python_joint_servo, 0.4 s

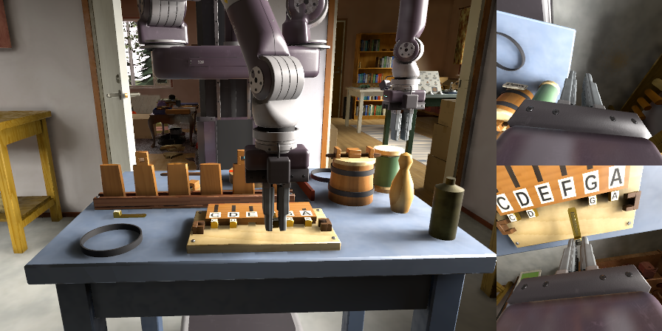R joints -24 78 4 61 0 37 29, 529 22 57, 1 1 -100, 8 100 1, 11. L joints 71 24 51 105 -20 0 -54, 149 440 111, 0 1 -100, 6 100 1, 16. Torso joints 794. Base. Camera 1037 -78 299, -96 10 -28, 11 99 -1
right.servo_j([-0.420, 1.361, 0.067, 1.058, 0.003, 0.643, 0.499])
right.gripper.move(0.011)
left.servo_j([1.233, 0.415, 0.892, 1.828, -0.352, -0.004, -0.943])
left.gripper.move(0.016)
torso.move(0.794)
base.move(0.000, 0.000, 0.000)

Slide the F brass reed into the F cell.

right.servo_j([-0.419, 1.383, 0.067, 1.041, 0.003, 0.638, 0.498])
right.gripper.move(0.000)
left.servo_j([1.234, 0.419, 0.891, 1.825, -0.352, -0.003, -0.943])
